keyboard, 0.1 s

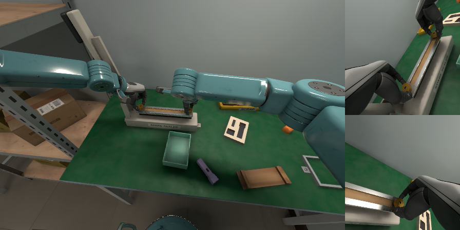R 73 403 389, 0 100 0, 52 0 86, 13, tips 14 27 124, 16 66 126, 6 45 63. L -141 403 413, 0 100 0, -51 0 -86, 14, tips 16 -27 125, 16 -65 126, 7 -45 62. Base. Camera 513, 0 75 66, 100 0 0

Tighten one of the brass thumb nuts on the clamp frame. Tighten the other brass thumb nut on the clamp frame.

R> q7 z2 thumb 0 -1 0 index 1 2 0 L> q7 z2 thumb 0 2 0 index 0 -1 0
